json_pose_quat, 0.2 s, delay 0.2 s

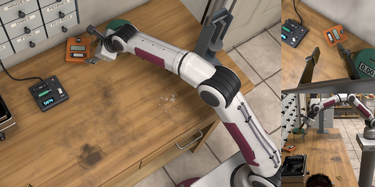R 752 255 143, 51 20 -84, 65 -73 22, 59. Camera 73 590 1319, 33 -30 -89, -56 -83 8
{"arm": {"position": [0.752, 0.255, 0.143], "rotation": [0.006, 0.885, 0.368, 0.287], "gripper": 0.059}}

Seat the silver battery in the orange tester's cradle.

{"arm": {"position": [0.740, 0.250, 0.149], "rotation": [0.004, 0.884, 0.372, 0.283], "gripper": 0.080}}
